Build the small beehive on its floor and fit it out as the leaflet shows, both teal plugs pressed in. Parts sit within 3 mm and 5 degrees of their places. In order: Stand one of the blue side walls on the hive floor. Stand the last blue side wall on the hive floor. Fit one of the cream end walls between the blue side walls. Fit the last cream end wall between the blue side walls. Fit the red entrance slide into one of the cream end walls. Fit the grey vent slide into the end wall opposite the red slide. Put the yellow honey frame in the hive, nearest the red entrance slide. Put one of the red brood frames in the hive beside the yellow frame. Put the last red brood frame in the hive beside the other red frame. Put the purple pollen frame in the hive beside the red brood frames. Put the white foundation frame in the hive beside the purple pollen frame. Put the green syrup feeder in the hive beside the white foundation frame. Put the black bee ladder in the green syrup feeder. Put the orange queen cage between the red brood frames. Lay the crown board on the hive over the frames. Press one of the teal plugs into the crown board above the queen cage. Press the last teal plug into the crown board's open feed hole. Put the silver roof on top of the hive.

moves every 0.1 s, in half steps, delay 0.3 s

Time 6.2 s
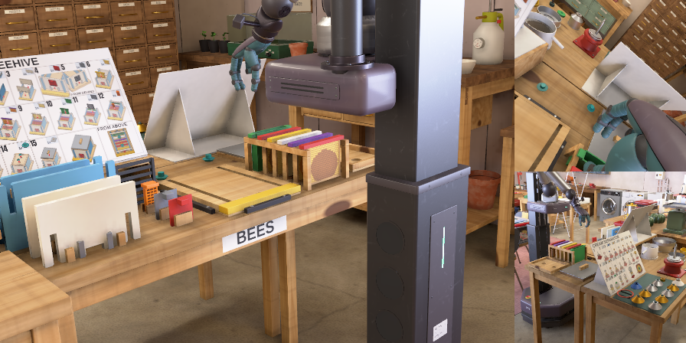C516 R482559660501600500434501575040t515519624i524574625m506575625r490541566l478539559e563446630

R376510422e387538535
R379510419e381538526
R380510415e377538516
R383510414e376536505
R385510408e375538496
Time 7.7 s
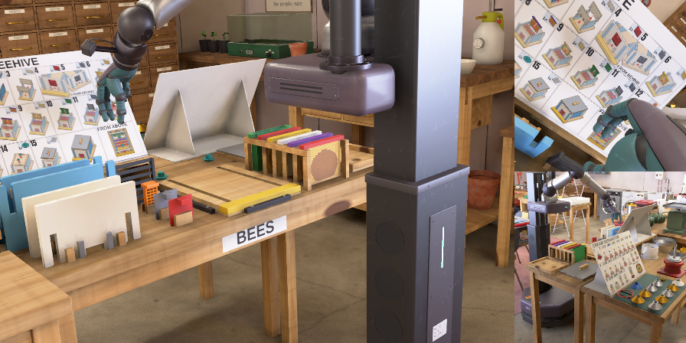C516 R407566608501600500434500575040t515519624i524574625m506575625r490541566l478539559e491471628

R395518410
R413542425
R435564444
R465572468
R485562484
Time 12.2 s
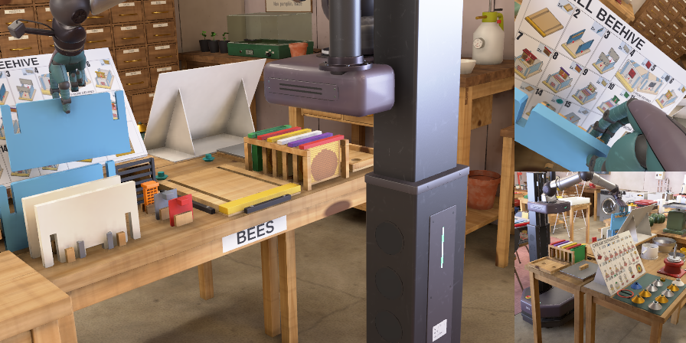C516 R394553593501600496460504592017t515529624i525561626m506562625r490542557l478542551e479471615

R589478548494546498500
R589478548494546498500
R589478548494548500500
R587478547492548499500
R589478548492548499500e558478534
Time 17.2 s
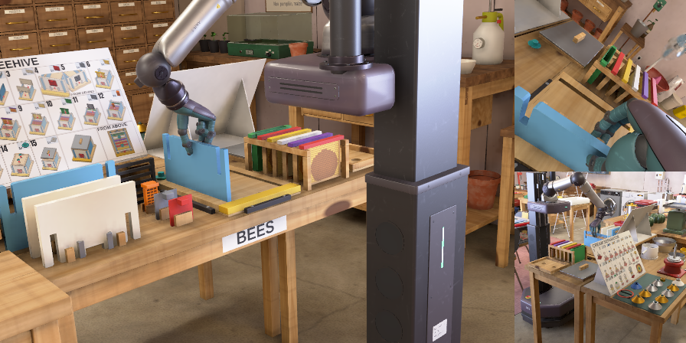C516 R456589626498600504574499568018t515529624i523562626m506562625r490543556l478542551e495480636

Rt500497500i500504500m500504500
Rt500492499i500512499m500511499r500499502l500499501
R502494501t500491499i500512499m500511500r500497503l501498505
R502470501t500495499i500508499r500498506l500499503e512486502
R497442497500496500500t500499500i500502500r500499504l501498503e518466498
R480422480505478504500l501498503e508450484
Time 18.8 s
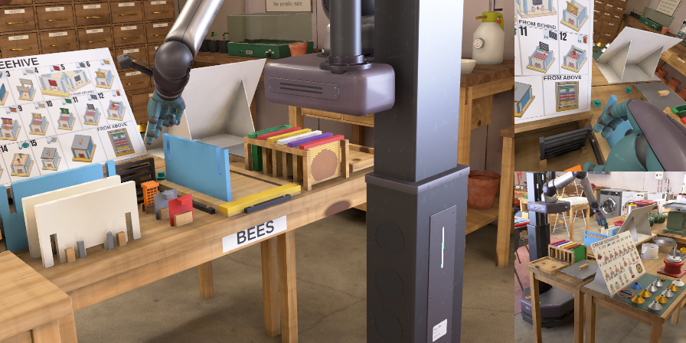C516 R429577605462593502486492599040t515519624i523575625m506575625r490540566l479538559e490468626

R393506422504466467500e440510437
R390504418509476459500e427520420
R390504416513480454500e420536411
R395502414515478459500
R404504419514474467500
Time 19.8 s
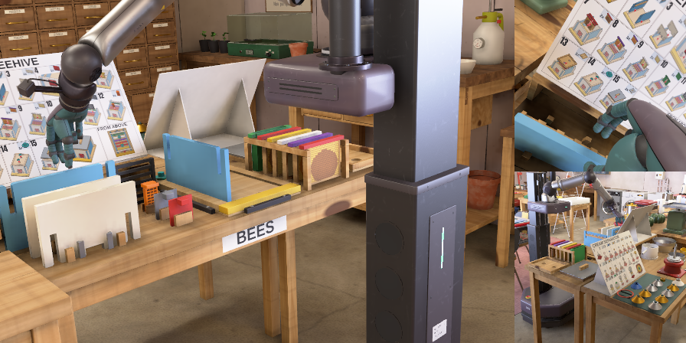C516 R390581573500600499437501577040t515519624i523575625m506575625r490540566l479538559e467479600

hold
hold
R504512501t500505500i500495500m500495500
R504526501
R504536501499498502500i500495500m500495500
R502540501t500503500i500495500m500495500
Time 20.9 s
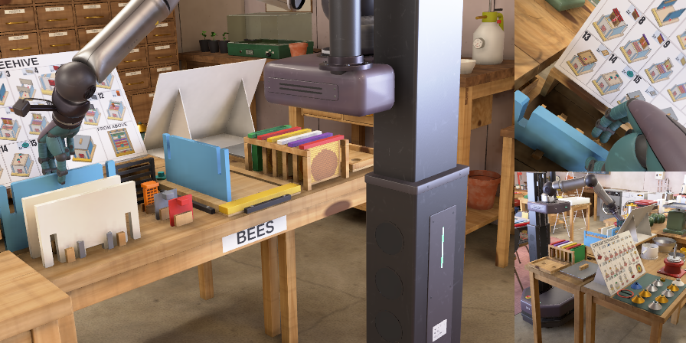C516 R388590572500600500433500574024t515526624i523565626m506565625r490540566l479538559e465485598

Rt501509498i500496498m500496498r500500499l500501500
Rt502519494i499492497m499493496r500500497l501501498
Rt502527491i498488496m499490495
Rt502525491r500500497l501500497
Ri498487496m500489495r500500497
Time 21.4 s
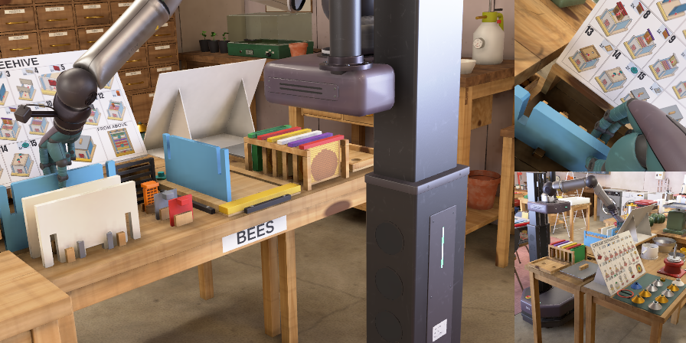C516 R388591572500600500433500574018t515528624i524562625m506562625r490540565l479539558e464486598

R503480499r500500497l500500498
R503450499m499488495r500500497l500500498
R502410501
R502376501r500501497l500501498
R507360503502498501500
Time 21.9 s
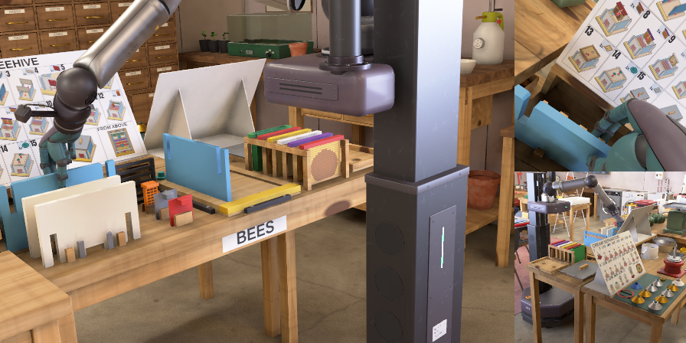C516 R388589572500600500433500574017t515529624i523561625m507562625r490540560l479539555e465485598

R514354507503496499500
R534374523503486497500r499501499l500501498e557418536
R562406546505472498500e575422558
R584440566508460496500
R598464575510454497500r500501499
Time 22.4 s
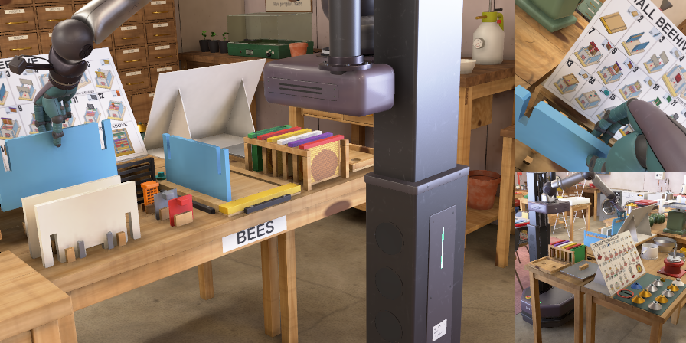C516 R389563574500600501431499573017t515529624i523562626m506562625r490541557l479541552e473468602

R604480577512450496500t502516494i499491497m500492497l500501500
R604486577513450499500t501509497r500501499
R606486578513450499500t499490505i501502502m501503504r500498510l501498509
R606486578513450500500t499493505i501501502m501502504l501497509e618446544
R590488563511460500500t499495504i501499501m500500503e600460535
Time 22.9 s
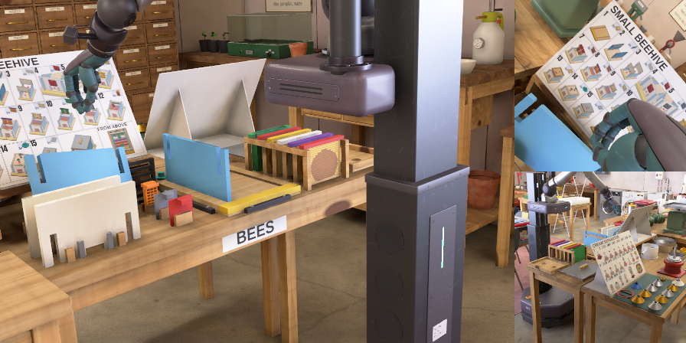C516 R408555589500600508412496547000t516546619i523553623m506551621r490542556l478542551e493453615

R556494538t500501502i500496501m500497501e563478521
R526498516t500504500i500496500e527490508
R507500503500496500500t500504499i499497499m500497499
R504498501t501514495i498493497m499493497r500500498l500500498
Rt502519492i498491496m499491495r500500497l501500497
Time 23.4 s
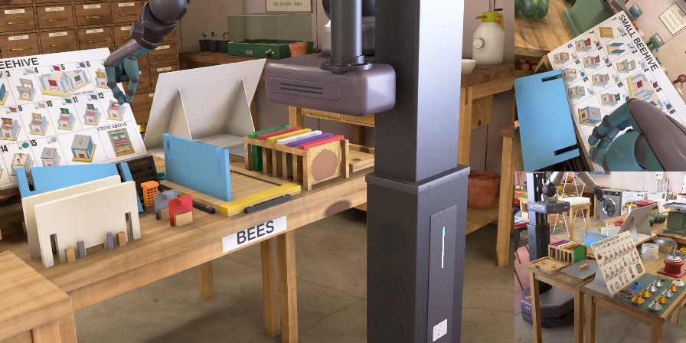C516 R423553600497599515403494524000t515540625i524552626m506551626r490540566l479539560e510445622

Rt501510497i499495499m500496498r500500497
Rt500502499i500499499m500499499r500500497l501501497
R498504499499504502500t500501500i499500500m500501500l500500498
R485516499498512506500t500490501i501510501m500511501r500500501l501500500
R471530498494520511500t500476501i502525502m500523502l500500502
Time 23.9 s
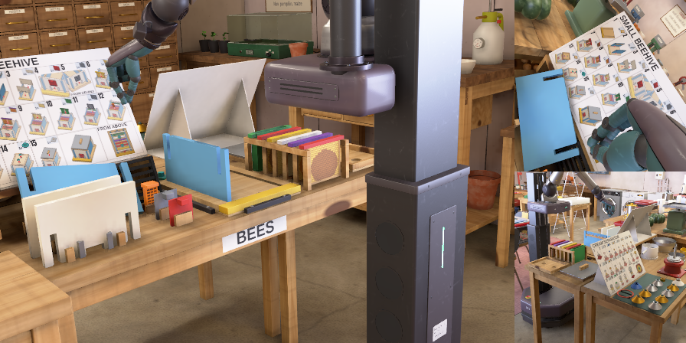C516 R423553601497599514403494523000t515543624i524550626m506550625r490540562l479539557e511445622

R458544497493530514500t501476500i501532500m500525500r500500502l500500502
R450552496491536518500t500479499i500521498m500519499r500500502l500500502
R447556493492540521500t500489499i499512498m500512499r500500502l500500502
R445558492494540523500r500500502e424590510
R445558492495540524500e423594501
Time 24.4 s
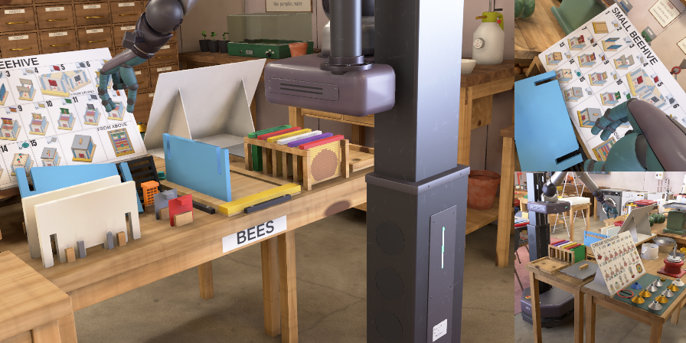C516 R416559600492599511408488538046t515517625i524578626m506576626r490540564l479539558e502454625

R445560494497540525500e424594493
R445558494498540523500e424592480
R445558492498540523500
R448558491501540522500
R452560493501536520500
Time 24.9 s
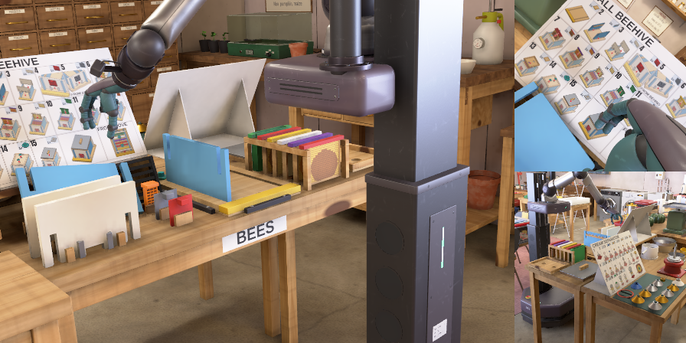C516 R404572599480597512426477563056t515511624i524582626m506583625r490540566l479539559e487472625

R462558494503528516500
R474554497502520511500
R486548497502512507500
R494538498500506504500
hold
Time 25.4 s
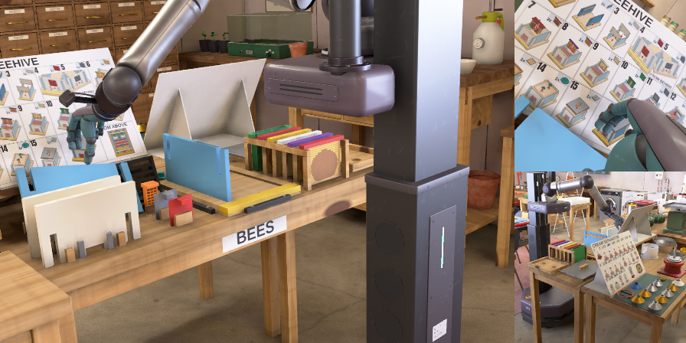C516 R393584598471594518446468578056t515511624i524582626m506583625r490540566l479539559e474488617

R502510501
hold
hold
hold
hold
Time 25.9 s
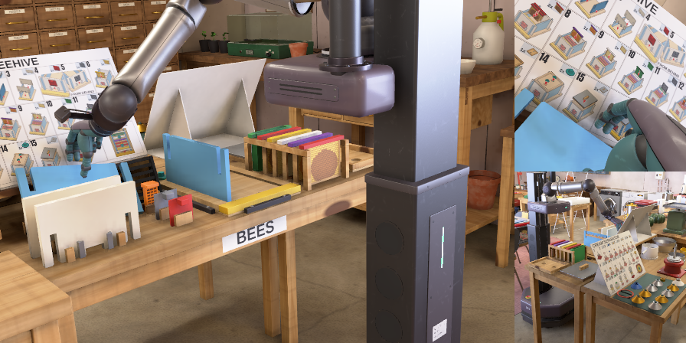C516 R392589598470593519448467579056t515511624i524582626m506583625r490540566l479539559e472493615

hold
hold
R504496501
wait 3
R503508499501502503500
R503516499
R503522499
R503520499e493524495
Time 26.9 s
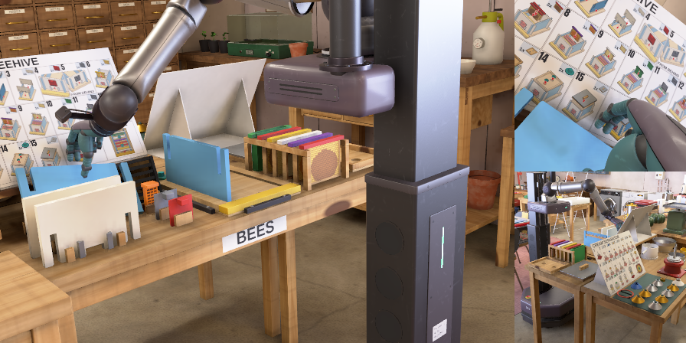C516 R392589598470593519449467579056t515511624i524582626m506583625r490540566l479539559e472493615

R504514495e496520499
R507506494
R507496492498500499500
R509490493495500496500
R512482492491498495500m500499500
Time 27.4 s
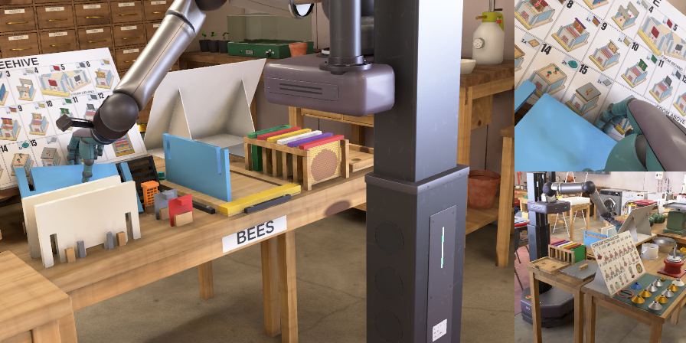C516 R393593597469593520449466579056t515511624i524583626m506583625r490540566l479539559e471497615

R512478490490496492500i500499500
R516474487488494491500i500498500
R516472485486494491500
R517472483485492490500m500498499
R516472485485492488500m500499500
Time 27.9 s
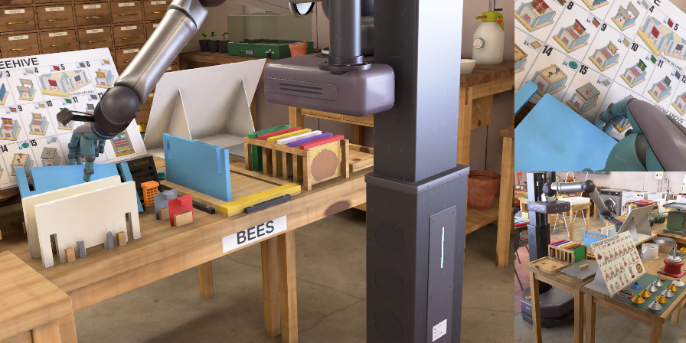C516 R394590595473595514447473580057t515511624i524583626m506583625r490540566l479539559e473493617

R517472483485490488500i500501500
R520476482485490488500m500501500
R520478482486490491500
R517484483488492491500
R512488490
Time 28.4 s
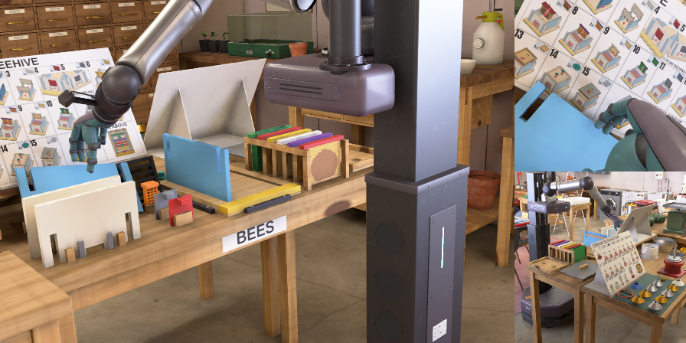C516 R398585591480598503440486579056t515511624i524582626m506582625r490540566l479539559e477487621

hold
hold
hold
hold
R494506511507504505500
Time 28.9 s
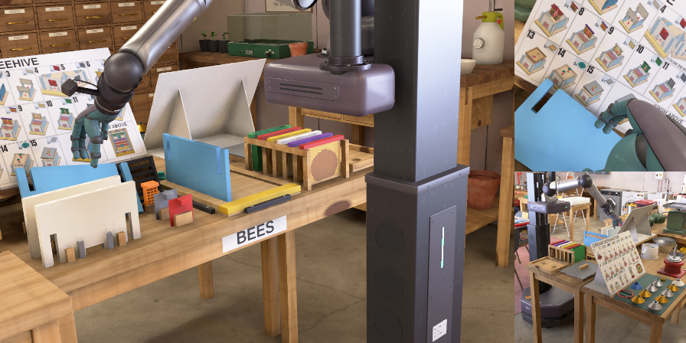C516 R400583589484599497437492577056t515511624i524582626m506583625r490540566l479539559e479484622

R486514520512508509500
R478522530518512515500e477534483
R476526536522514517500
R477528534520512516500
R481528527517510513500
R487526519
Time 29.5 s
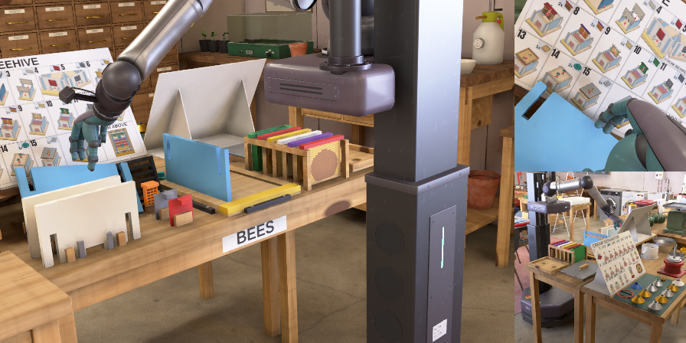C516 R396586594478597506443482580056t515511624i524582626m506583625r490540566l479539559e476488620

R491522512
R497518503
R501512498
R504508495
R506506496
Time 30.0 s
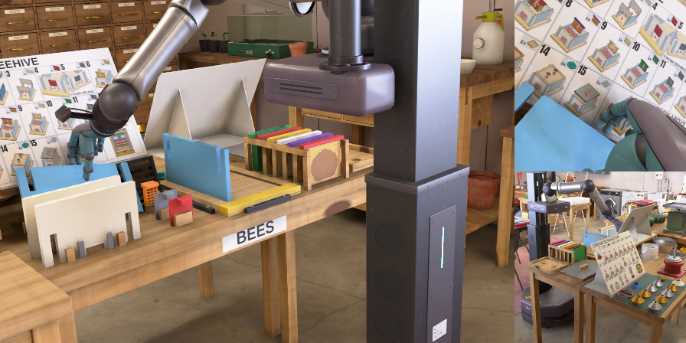C516 R393592598473595514447473581056t515511624i524582626m506583625r490540566l479539559e473494617

R506504496
Ri500499500
hold
Rm500498500
hold
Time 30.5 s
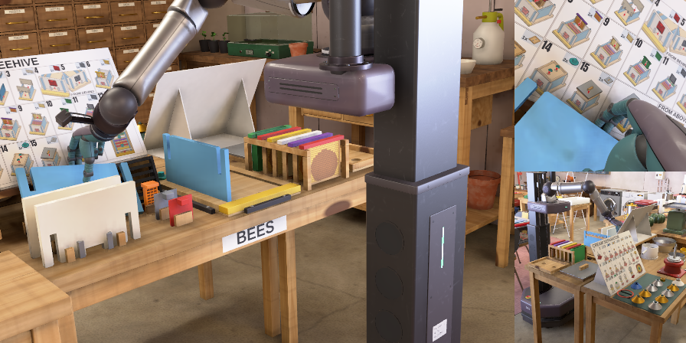C516 R393593597473595515447473581058t515511624i524584626m506584625r490540566l479539559e472495616

Ri500497499
R503498497
R507494494496498499500i499497500m500497501
R509490493495498496500
R512486490493498495500i499496500
R513484488491498495500i500496500m500496500
R514482486489496494500m500495499
R514480484489494494500i500495500
R515480482490494492500
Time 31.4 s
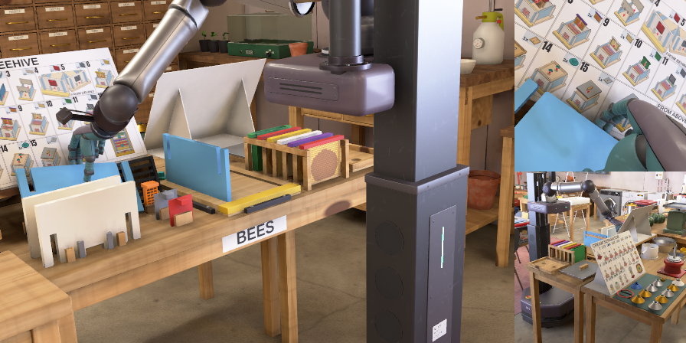C516 R394592597474596512446475581058t515511624i523584625m506584626r490540566l479539559e473493618

R516480480490492492500m500495499
R516482480488492491500i500495500m500495499
R518484481488492491500m500495499
R517488483490494492500m500494499e515492516
R513492483491494495500i500494500
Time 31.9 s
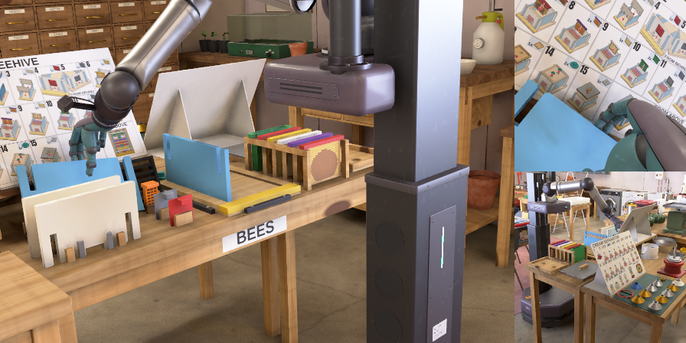C516 R396587594478597506443482580057t515511624i524583625m506584625r490540566l479539559e476488620

hold
hold
R507504492
Ri499494500m499494500
R507504494
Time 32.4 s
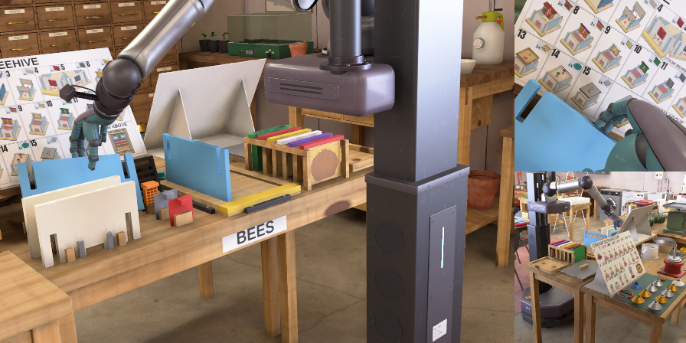C516 R398585592481598500440488579057t515511624i524583625m507583625r490540566l479539559e478487622

Rt501509500
Rt501511501i500495500
Rt500509501i500496500
Rt500509500
Rt501510500
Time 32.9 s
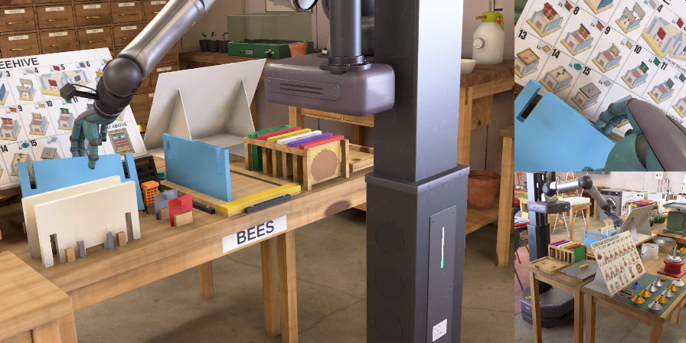C516 R398584592481598500439488579049t516518625i524582625m506582625r490540566l479539559e479487622

Rt501510499
Rt501510499
Rt501510499
Rt501509499
Rt501507499
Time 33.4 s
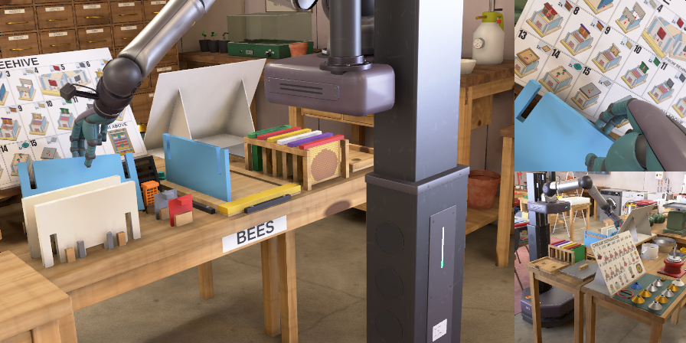C516 R398584592481598500439488579035t517532624i524582625m506583625r490540566l479539559e479487622

hold
hold
hold
R509502486503500499500
R512500479508500501500
R516496470513500505500t500499500
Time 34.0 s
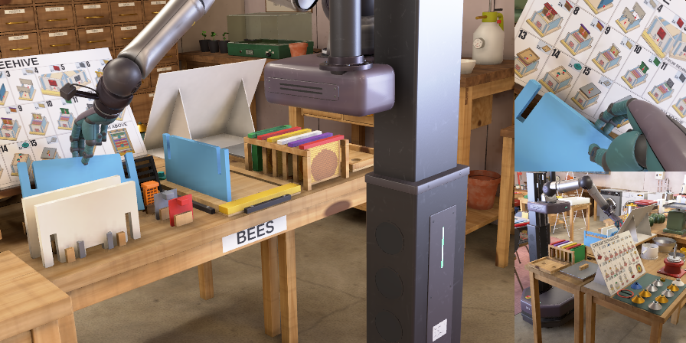C516 R398584592481598500439488579025t518542623i524582625m506583625r490540566l479539559e479487622

R520494465519500507500m500494499
R524494460521498508500
R524496458522498508500
R525498456522498508500
R524502458522500508500
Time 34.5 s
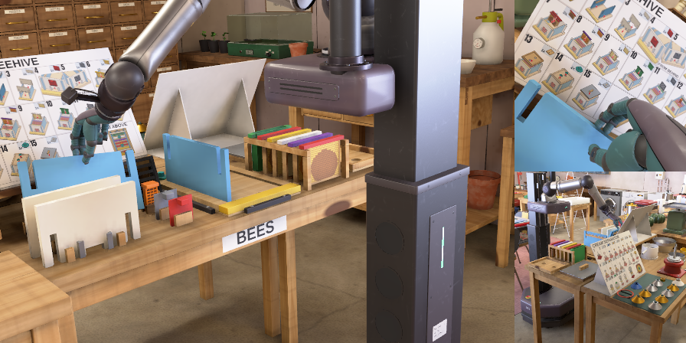C516 R400583587477597511441477577026t518541623i524582625m506582625r490540566l479539559e475486617

R522498459524500509500
R521496461524500511500i500499500
R523498462524500511500
R523502462523500513500
R524504464525500514500
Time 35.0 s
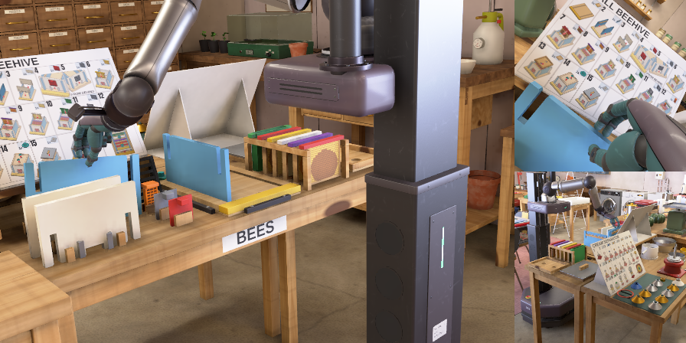C516 R404582579471592526442461572021t518541623i523578625m506577624r490540566l479539559e468487606

R523506466523500513500
R522508470520500514500e476536449
R521508473519500513500e481538459
R516506480515500510500e485532465
R511504487511500506500
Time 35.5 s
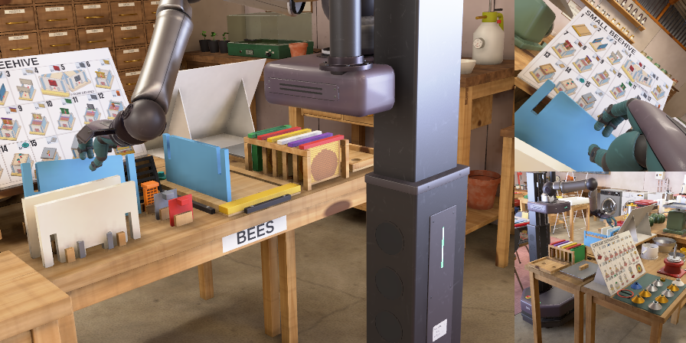C516 R408583573463583541446445564021t518541623i523578625m506577624r490540566l479539559e462492595

R507502492
hold
R504498500501500503500
hold
hold
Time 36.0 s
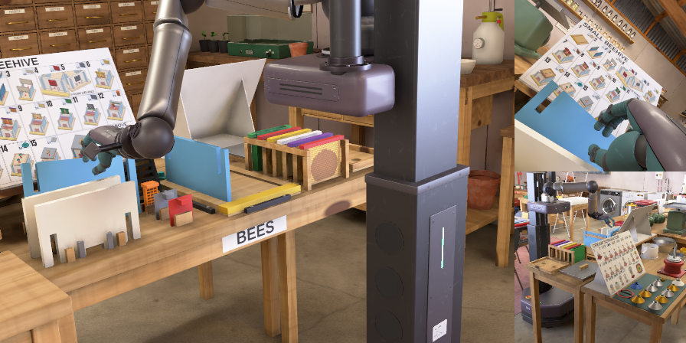C516 R410584570459578546449438560021t518541623i523578625m506577624r490540566l479539559e460497590

hold
R493482512488500491500t497478501i500496500m500498501
R484466526477500483500
R471458543461498473500
R465462553452498467500
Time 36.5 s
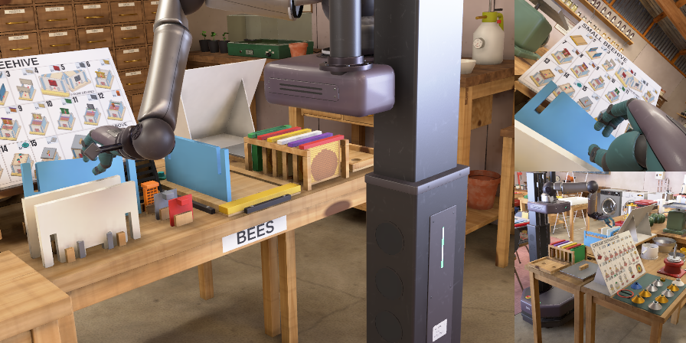C516 R410584570459579546449439560025t517536624i523577625m506576625r490540566l479539559e460496591

R461468560446496463500
R460470562442496461500e576456611
R458470561441496463500e575474603
R456472561441496463500e567496589
R456480561443496464500
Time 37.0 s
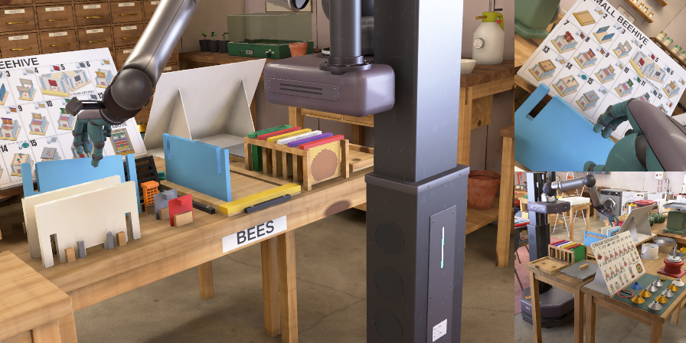C516 R403578580480597517438475574040t515520624i523574625m506575625r490540566l479539559e472482612

R459492557446496467500
R469510544458496476500
R481526529471496485500
R493526512486498493500
hold
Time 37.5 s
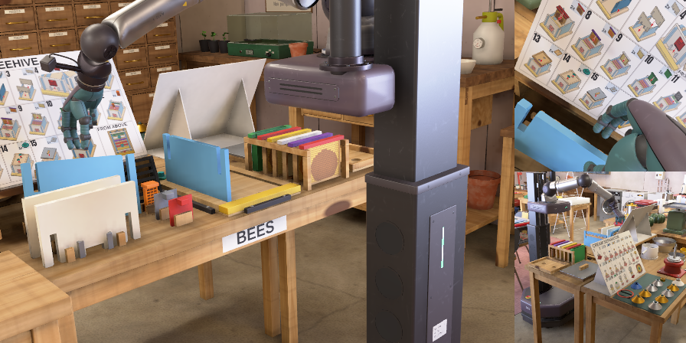C516 R395575590505597478436520574040t515519624i523574625m506575625r490540566l479539559e482485626

hold
hold
hold
R505512498t500505500i500495500m500495500
R507526494
R508538490i500495500m500495500
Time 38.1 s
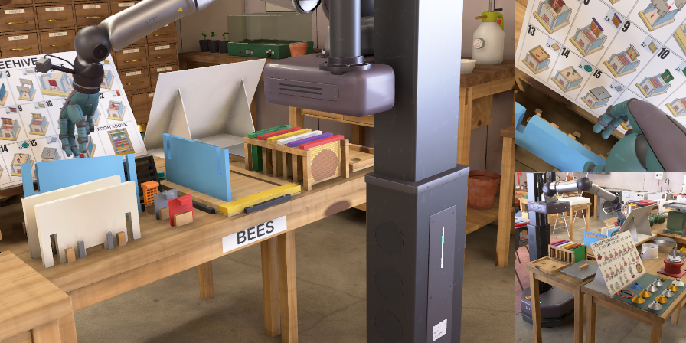C516 R394579592509596472436527572040t515519624i523574625m506575625r490540566l479539559e482489627

R509542488t500504500i500495500m500495500
R507540488i500495500m500495500
R507534488t500503500i500495500m500495500
R505524491t500504500i500495500m500495500
Rt500504500i500495500m500495500
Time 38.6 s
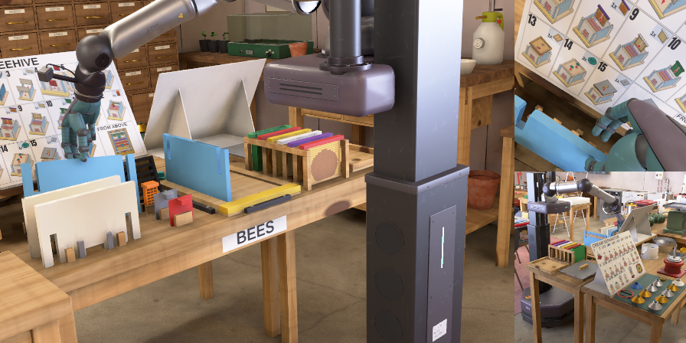C516 R395585590509596472436527572027t515525624i523567625m506567625r490540566l479539559e481493627

Rt500499500i500499500m501497500
Rt501510497i499495498m500496498r500500499l500500499
R503500499498500499500t502522493i499491496m500492495r500500497l500500497
Rt503529489i498487495m499488494
R502498501r500500497l501500497
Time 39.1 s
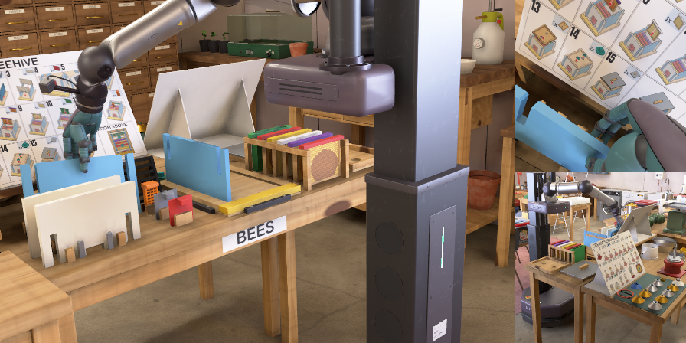C516 R395589589509596472436527572021t515526625i524562626m506562626r490540566l479539559e480494626

Rr500500497
R505496498503500503500r500500497l501501498
R509494493508502507500r500500497l500501498
R513492488514502509500
R517490483515502512500t502526490i498486495m500487494r500501497l500500498
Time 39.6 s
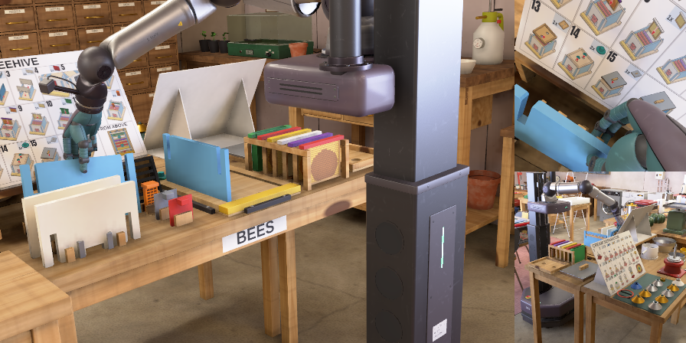C516 R395589589509595471436528572017t515529624i523562625m506562625r490540561l479539555e480494626

R518486481517500513500
R516484480517500511500
R512478479518500509500t503526490r499501499l500501499
R510476480517502506500
R507468481515502506500
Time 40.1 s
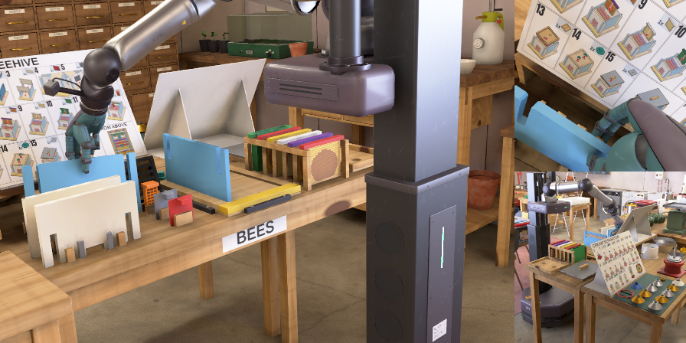C516 R397588587502598481435516574017t515530624i523562625m507562625r490541557l479540552e479490624

R505460481516500502500m498487494r500502499l500501499e488478476
R502454484515500499500
R500454483513500499500
R500464487511500500500
R503478493
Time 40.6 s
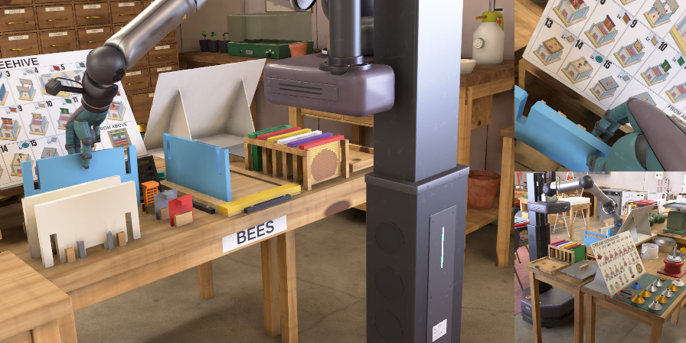C516 R398583583498600493435504576017t515530624i523562625m506562625r490542556l478542551e476485619

R503488497503500499500
hold
hold
hold
hold
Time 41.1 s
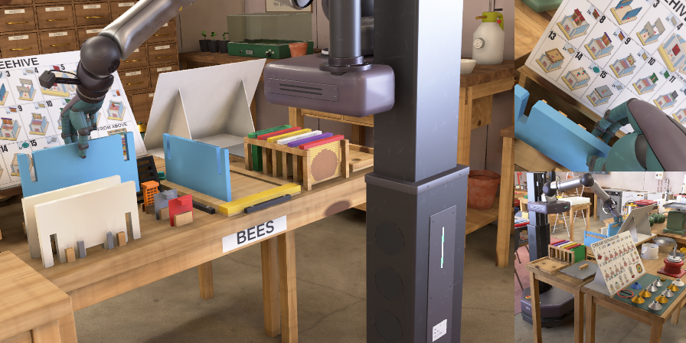C516 R398577581499600498435500576017t515530624i523562625m506562625r490543556l478542551e475482616

Re494476481
Re491452460
Re489434443
R503496499e489432432
Re490434428
